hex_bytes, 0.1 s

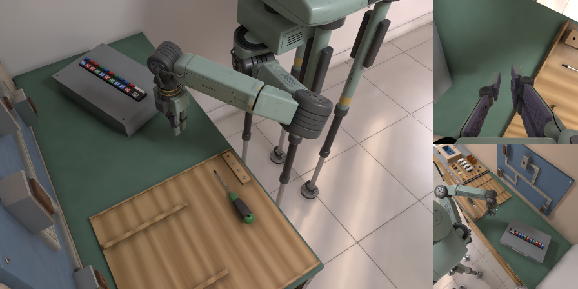R -131 806 677, 0 100 0, 78 1 -63, 17. Base. Camera 923, -1 80 60, 100 1 0

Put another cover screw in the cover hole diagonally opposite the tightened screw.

7D98F78097FC7F65ECDAD800800800
